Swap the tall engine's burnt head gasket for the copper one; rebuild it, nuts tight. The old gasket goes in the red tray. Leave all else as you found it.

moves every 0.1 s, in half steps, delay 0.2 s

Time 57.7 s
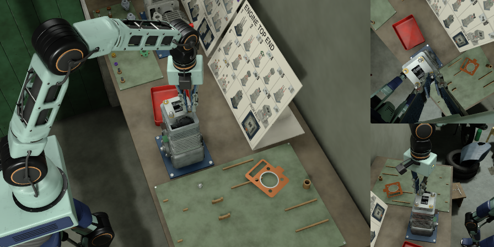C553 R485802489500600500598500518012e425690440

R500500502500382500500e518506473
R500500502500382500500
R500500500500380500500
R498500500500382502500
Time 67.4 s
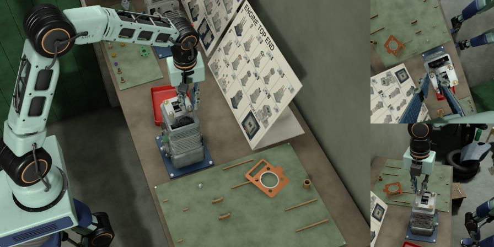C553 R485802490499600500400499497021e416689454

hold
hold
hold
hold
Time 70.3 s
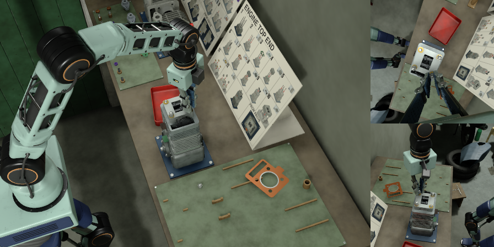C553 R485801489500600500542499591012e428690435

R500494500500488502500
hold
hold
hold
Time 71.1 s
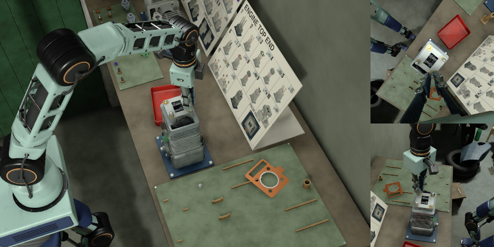C553 R485797488501600500532500595012e427689434

R541496421500566502500
R546500410500574500500
R541512413500574498500
R534528426498572498500
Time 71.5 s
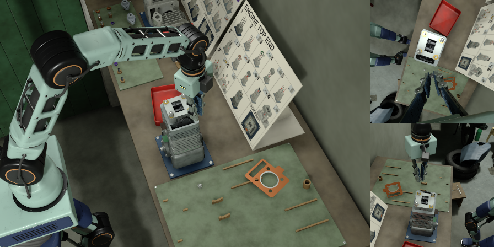C553 R493796473500600500570500571012e426688430

R526550446498564500500
R517570467500556500500
R510588484500550500500
R503602495500546498500
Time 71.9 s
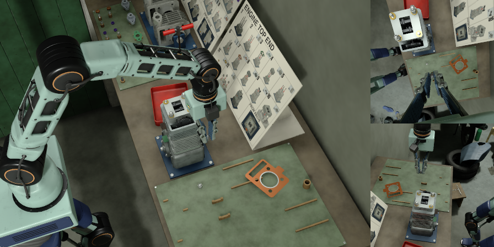C553 R499808459500600500597500525012e430691429

R502608502500542498500
R500610502500542498500
R500604500500542498500
R500606500500542500500
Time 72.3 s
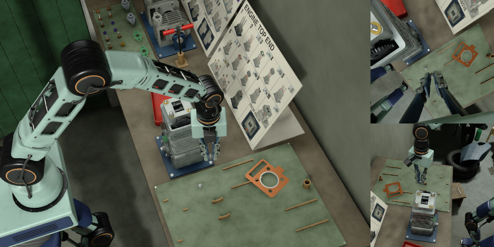C553 R499829459500600500600500496012e440698433

R502604502500542500500
R502600502500540498500
R498580500500532498500
R500552500500520498500
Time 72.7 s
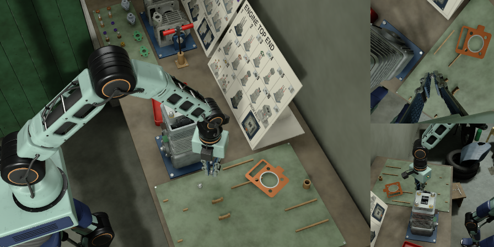C553 R499852459499600500594500465012e451710440

R500532500500510500500
R500520500500504500514
R500508500
hold
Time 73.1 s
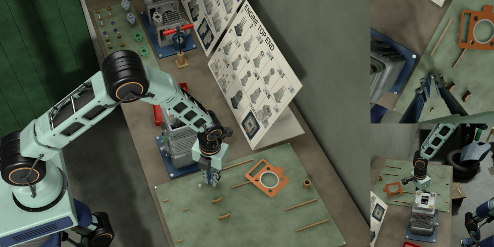C553 R499860459500600500590500456013e455716442

R500500500
hold
hold
R500480500
R500454500500510500497
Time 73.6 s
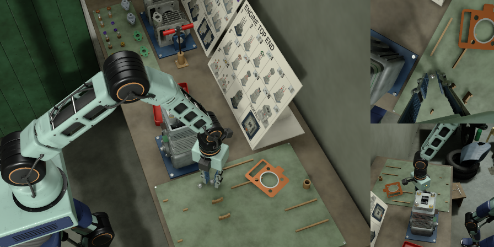C553 R499861459500600500590500456026e455716442

R500422500500546500500
R498402500500582500500
R498390502500600500500
R498386502500604502500
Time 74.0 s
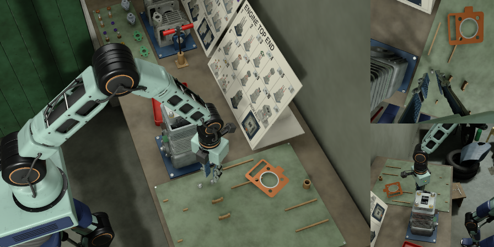C553 R499846459501600500571500430023e447706443

R500386500502606502500
R500390500500606500500
R500388500500606500500
R495390503500606502500
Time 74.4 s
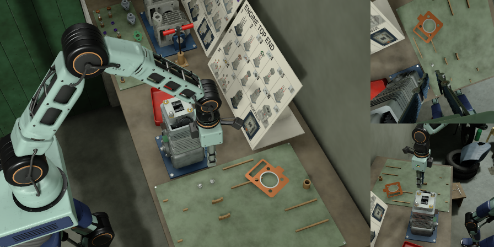C553 R499821459501600500500500400023e432695446

R488404510500604502500
R477422522500598502500
R457446538500592502500
R440468553500590500500
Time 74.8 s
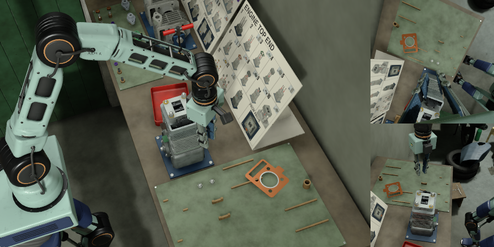C553 R496800462500600500431500428023e420688447

R427486566500586500500
R421496571500582502500
R424502568500576502500
R434506560500566502500
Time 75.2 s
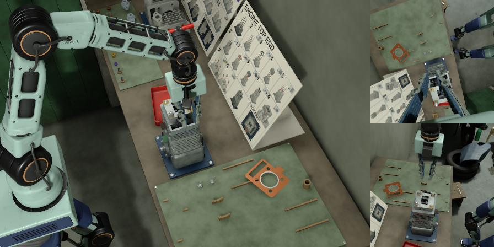C553 R482796475500600500401500484023e408684449

R455522539500544500500
R480536518500522500500
R492536507502508502500
R498524502502502502477
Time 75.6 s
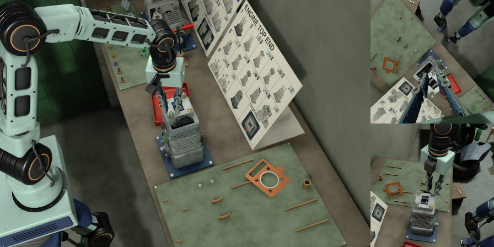C553 R472800485501600499402501519023e403684451

R500510500
hold
hold
hold
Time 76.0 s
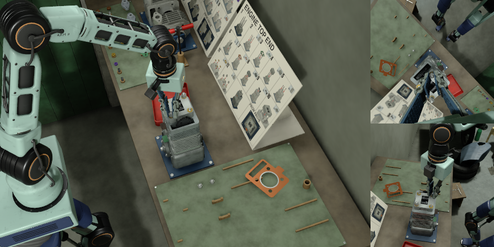C553 R472803485500600500402500520013e405685452

hold
hold
hold
R500500500500450500500
R500500500500400500500
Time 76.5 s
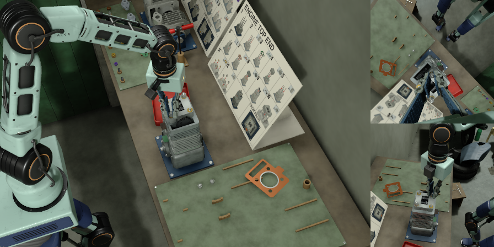C553 R472803485500600500402500519012e405685452

R500500500500382500500
R500500500500380500500
R500500500500378500500
R502498500500380500500
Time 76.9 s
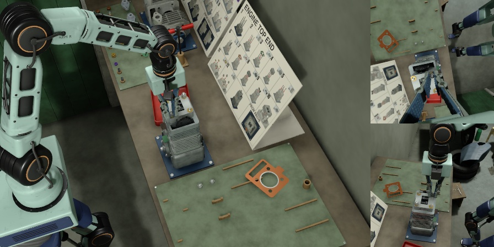C553 R471803485500600500418500442012e407684449

R502498500500382500500
R502498500500380500500
R502498502500378500500
R503498503500378500500
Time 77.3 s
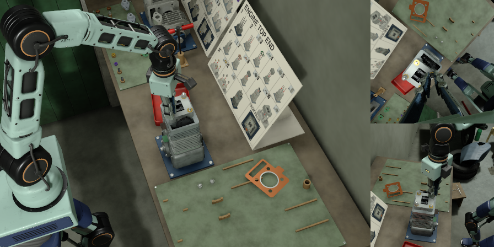C553 R471803484500600500494500400012e408684446

R503498503500380500500
R503498503500380498500
R503498503500380498500
R501498504500378500500
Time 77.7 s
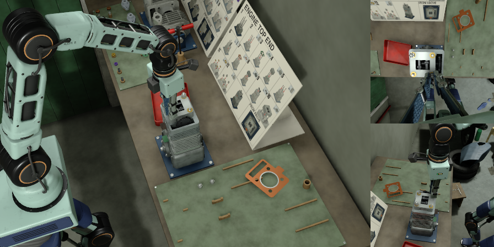C553 R471803484500600500574500433012e410684444

R501498504500382500500
R501498504500378500500
R501498504500380500500
R501498504500378500500
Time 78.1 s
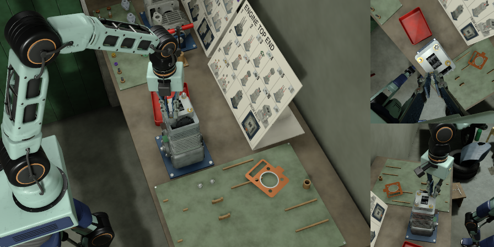C553 R471803484500600499599500516012e412684441

R499498504500380500500
R499498504500380500500
R499498504500382500500
R500498502500384502500
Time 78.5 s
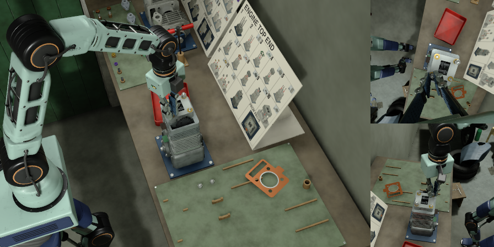C553 R472803484500600500548500588012e414684439

R500498502500390502500
R500498502500406500510
R500498502500444500509
hold
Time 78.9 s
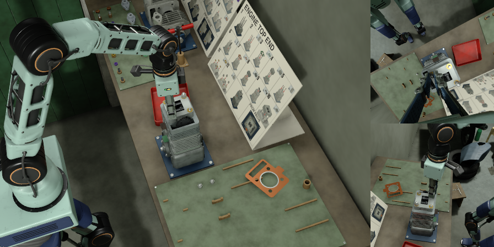C553 R472803485500600500471500596013e416684436

hold
R498502498
R498502498500500500500
hold
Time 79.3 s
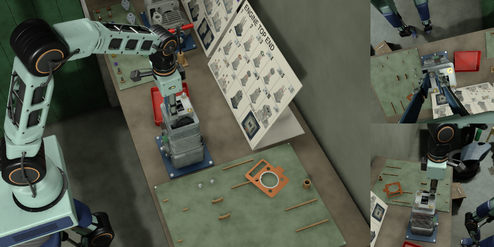C553 R471803485500600500463500593021e416684436

hold
R500500500500550500500
R500498500500600500500e486498516
R500498500502618500500
R498500500502620500500
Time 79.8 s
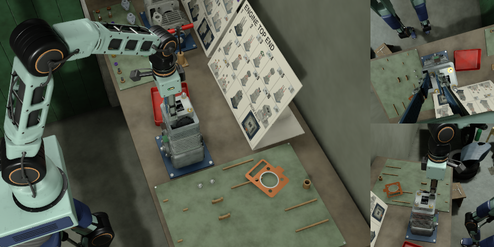C553 R471803485500600500488500599021e415684438

R500500500500620500500
R500500502500622500500
R500500500500620500500
R500500500500622500500
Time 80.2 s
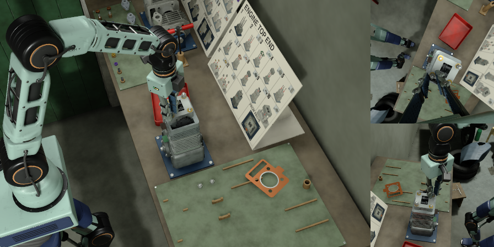C553 R471803485500600500569500572021e413684440

R500500500500618500500
R500500500500618500500
R500500500500618500500
R500500500500618500500
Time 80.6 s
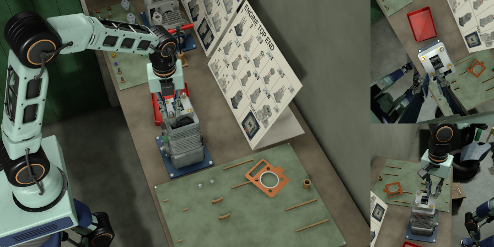C553 R471803485500600500599500490021e411684442

R500500500500618500500
R500500500500620500500
R500500500500620500500
R500500500500622500500
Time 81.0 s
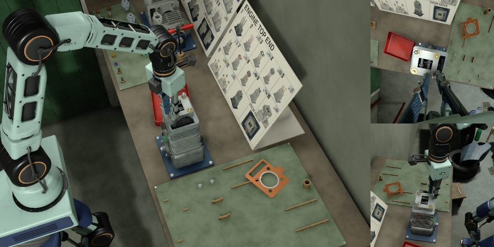C553 R471803485500600500555500416021e409684445

R500500500500620500500e488500518
R500500500502620500500
R498500502500618500500
R500500500500618500500
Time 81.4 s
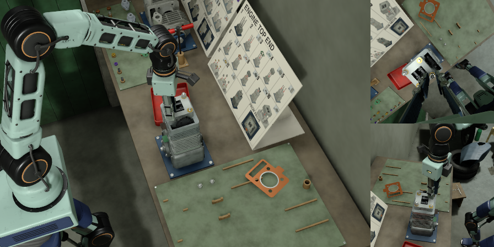C553 R471803485500600500467500405021e407684448

R500500500500620500500
R500502500500618500500
R500502500500602500500
R500500502500580500479
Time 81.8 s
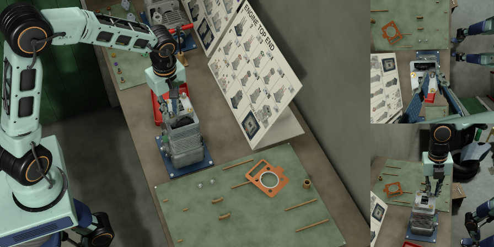C553 R471803485500600500406500467021e406684451

R500500500500548500500
R500500500
R498500500500502500500
hold
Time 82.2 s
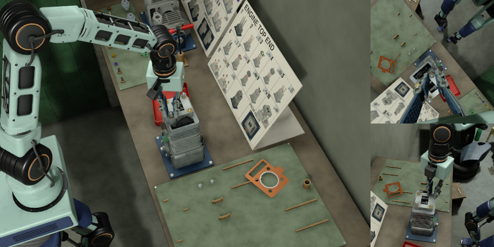C553 R472803485500600500401500515013e405685452

hold
hold
hold
R498500500500450500500
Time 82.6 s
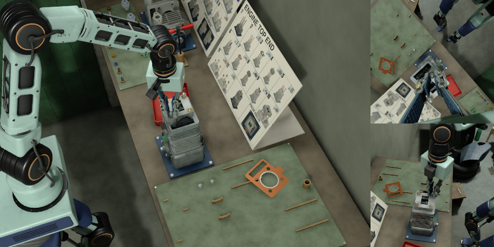C553 R472803485500600500401500515012e405685452

R498498500500400500500
R498498500500378500500
R500498500500378500500
R500498500500378500500
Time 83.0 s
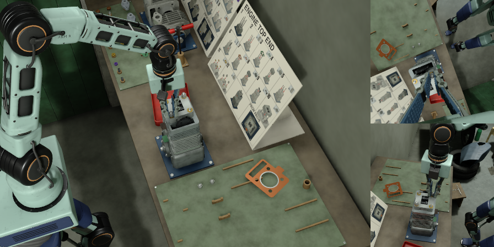C553 R471803485500600500409500458012e406684450

R500498500500380500500
R500498500500382500500
R502498500500378500500
R502498500500380500500
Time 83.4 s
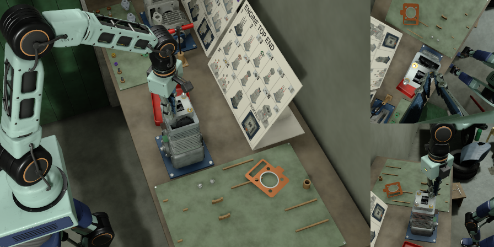C553 R471803485500600500477500403012e408684447

R502498502500380500500
R502498502500380498500
R502498502500380498500
R502498502500380500500
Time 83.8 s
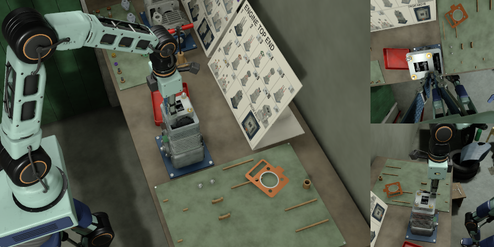C553 R471803484500600500562500421012e410684444

R502498502500382500500
R502498502500380500500
R500498502500382500500
R500498502500378500500
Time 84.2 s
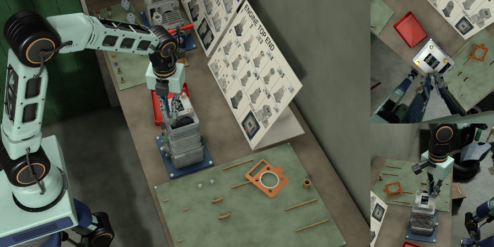C553 R471803484500600500600500499012e412684442

R500498502500378500500
R500498502500380500500
R500498502500382500500
R500498502500380500500
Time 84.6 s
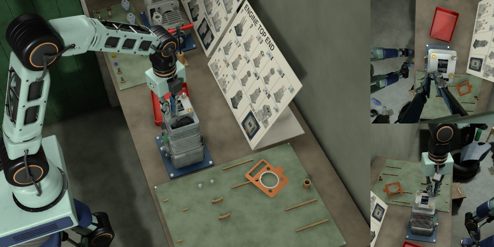C553 R472803484500600500563500578012e413684439

R498498502500384500500
R498498502500398500500
R498498500500420500510e500500498
R498498500500454500509
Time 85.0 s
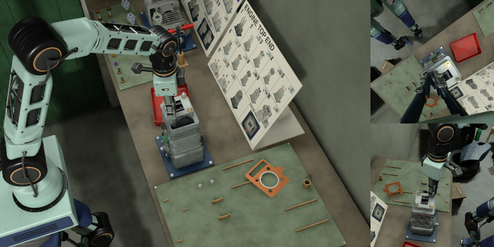C553 R472803485500600500476500597012e415684436

hold
hold
hold
hold
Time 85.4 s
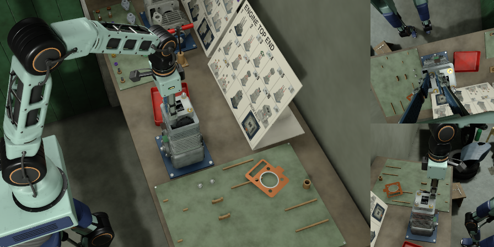C553 R471802485500600500463500593021e415684437

R500500500500550500500
R500500500500600500500
R500500502500620500500
R500500500500618500500
R500500500500620500500
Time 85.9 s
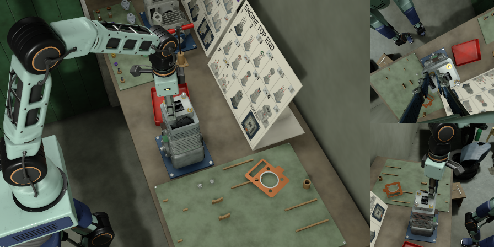C553 R471802485500600500510500600021e414684438

R500500500500618500500
R500500500500618500500
R500500500500622500500
R500500500500620500500
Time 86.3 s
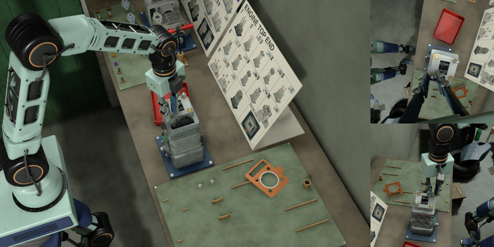C553 R471803485500600500584500555021e412684441

R500500500500620500500
R500500500500620500500
R500500500500620500500
R500500500500622500500
